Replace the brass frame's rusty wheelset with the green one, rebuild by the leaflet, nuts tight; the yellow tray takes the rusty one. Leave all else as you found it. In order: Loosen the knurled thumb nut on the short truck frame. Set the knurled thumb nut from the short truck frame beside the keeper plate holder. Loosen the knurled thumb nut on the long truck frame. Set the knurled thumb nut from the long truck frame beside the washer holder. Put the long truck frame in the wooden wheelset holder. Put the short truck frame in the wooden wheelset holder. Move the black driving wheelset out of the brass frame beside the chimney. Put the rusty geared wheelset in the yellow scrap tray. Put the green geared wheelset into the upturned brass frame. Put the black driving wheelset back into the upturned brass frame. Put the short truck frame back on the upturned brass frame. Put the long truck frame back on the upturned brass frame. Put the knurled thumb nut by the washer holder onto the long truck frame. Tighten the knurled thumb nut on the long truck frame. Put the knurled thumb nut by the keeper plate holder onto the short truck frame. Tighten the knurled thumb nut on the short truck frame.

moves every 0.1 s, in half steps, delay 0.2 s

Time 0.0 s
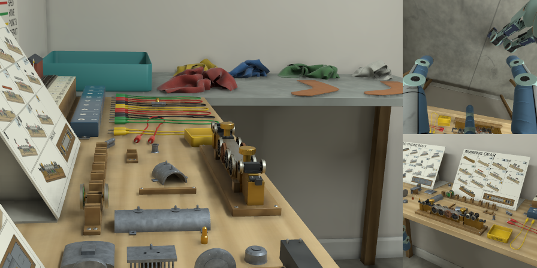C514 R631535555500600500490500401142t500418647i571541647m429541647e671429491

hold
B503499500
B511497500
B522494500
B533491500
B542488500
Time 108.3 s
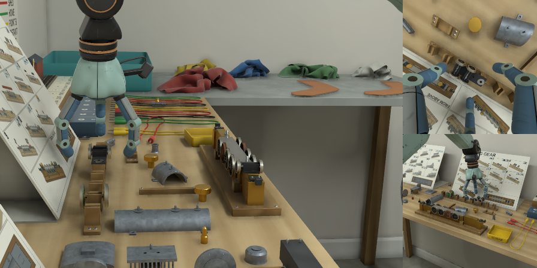C514 R460564484497598517514518403095t500444647i548528646m452528647e542470489

hold
hold
hold
R500484500t500510500i489494500m510494500
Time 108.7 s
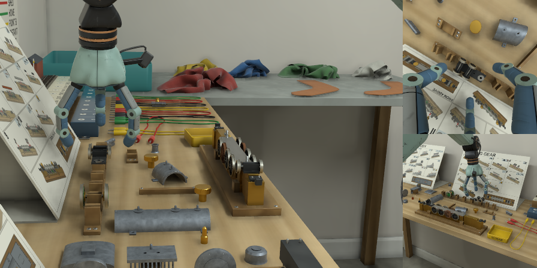C514 R460562484497598517514518403095t500444647i548528646m452528647e542469489

R503466499499504502500
R512452495496518503500t500509500i489494500m510494500
R524452490494534503500t500511500i490494500m510494500
R538470485490554506500t500511500i490494500m511494500
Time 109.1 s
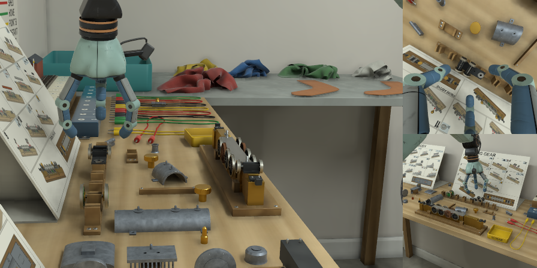C514 R461555484497599516508516402075t500453647i539523647m461523647e544466489

R548488479487570507500t500512500i490494500m511494500
R554498477487580507500t500513500i490494500m510494500
R557500477486582504500t500504499i496498499m504497499
R557500477487582502500t500507498i491495497m509495497
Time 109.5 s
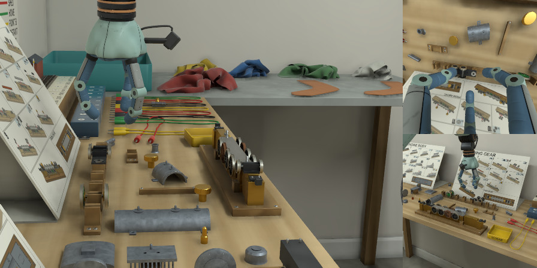C514 R471551480498600509459508409048t500467647i528516647m472516647e551456490

R557500477486584501500t500502499i498499499m503498499
R558500475487586499500t500507499i494496499m507496498
R557500477489584496500t500501501i501501502m499501501
R557500477488584493500t500501500i498499500m502499500
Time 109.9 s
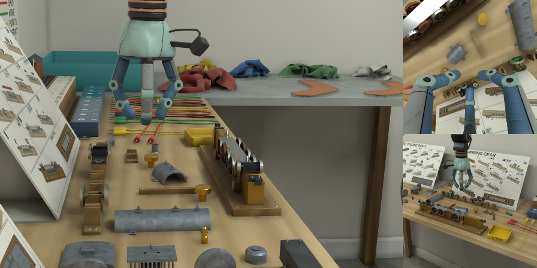C514 R483551474499600500413499451035t500473646i522513645m478512645e559448491

R557500477488584493500t500498501i502501501m497502501
R558500478487586490500m498501501
R558500478488584489500i502501501
R557500477489584487500
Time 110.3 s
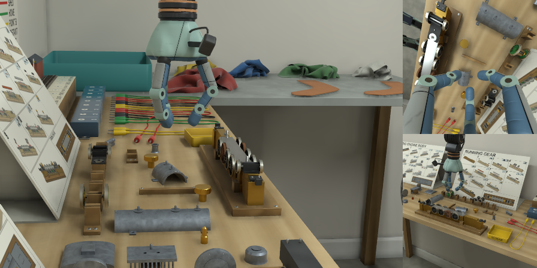C514 R496552468501600491401502513036t500473646i522513646m478513646e566442492

R557500477490582485500
R557500477490582485500
R555500476489582483500
R554500477490578481500
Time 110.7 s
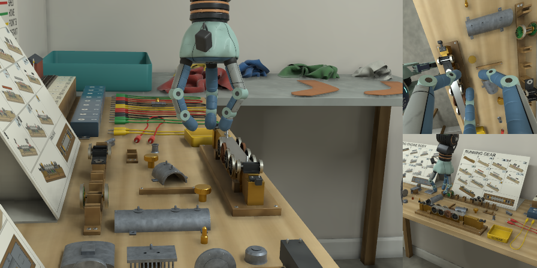C514 R509552463502598482429514569037t500473646i523513647m477513647e574437493

R551502478493572480500
R539514483494556483500
R529528489493542487500
R515534494497524494500
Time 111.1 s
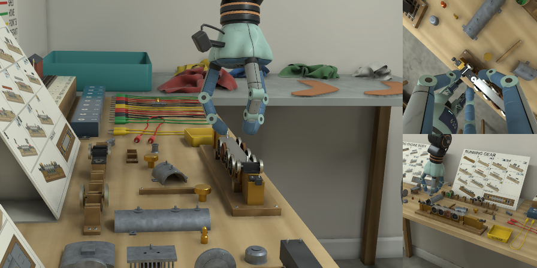C514 R520553458504597475476525594037t500473646i523513647m477513647e579434493

R506530497499508497500
R501516498
hold
hold
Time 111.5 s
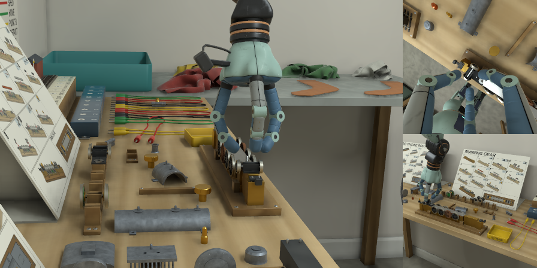C514 R522559457504596473487527595037t500473646i523513647m477513647e576435493

R500500500
R500502500
R500508500
R500516500
R500522500
R502524501
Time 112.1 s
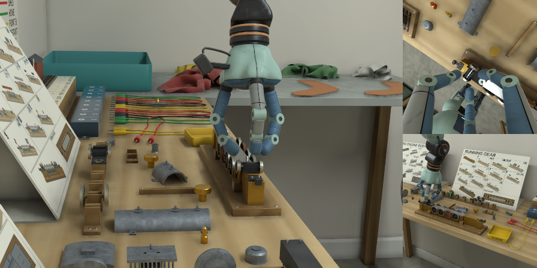C514 R522560457504596473487527595037t500473646i523513647m477513647e575436492

R502522501
R500518500
R500512500
hold
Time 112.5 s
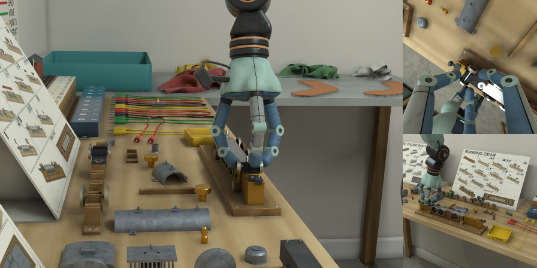C514 R522565457504596473487527595037t500473646i523513647m477513647e572438492

hold
hold
Rt500505501i497498501m503498501
hold
Rt500506500
